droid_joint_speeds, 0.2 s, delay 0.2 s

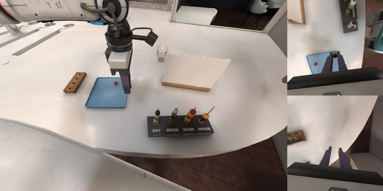R joints -66 147 60 42 115 -94 -162, 599 -395 177, 0 0 -100, -24 -97 0, 30. L joints 114 46 -101 115 -72 89 -4, 393 184 136, 0 1 -100, -95 -32 0, 17. Torso joints 400. Base. Head 20 51. Camera 142 26 443, 60 22 -77, 34 -94 0

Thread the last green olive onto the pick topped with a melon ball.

[0.00, 0.00, 0.00, 0.00, 0.00, 0.00, 0.00, 0.77, 0.09, -0.77, 0.10, -0.48, 0.21, -0.03, 0.28, 0.90, 0.001, 0.000, 0.000, 0.00, 0.00, 0.00]
